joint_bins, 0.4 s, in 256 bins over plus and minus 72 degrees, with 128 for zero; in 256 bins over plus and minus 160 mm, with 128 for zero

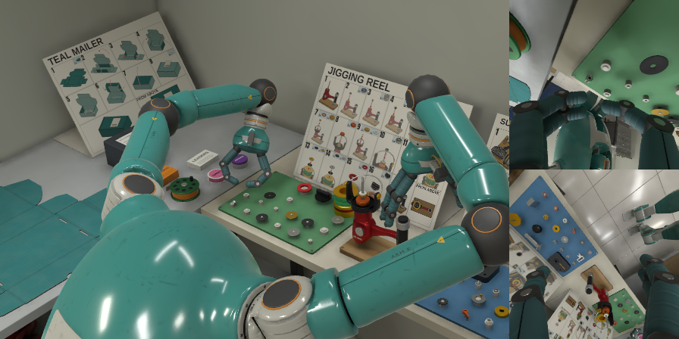R joints 133 67 -69 99 113 -106 -89, 482 -156 254, 1 0 -100, -90 43 0, 126, tips 0 -75 146, 12 74 147, -12 74 147. L joints 102 76 -80 60 -61 113 -36, 480 414 51, -55 -23 -80, 64 -73 -23, 18, tips 0 18 130, 12 -17 131, -12 -17 131. Torso joints 356. Base. Camera -536 -1011 1153, 51 69 -52, 77 -63 -8

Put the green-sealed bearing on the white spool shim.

128 128 128 128 128 128 128 255 128 128 128 128 128 128 128 128 128 124 122 126 114 127 132 122 36 128 128 128 128 128 128 128 128 128 128 128 128 128
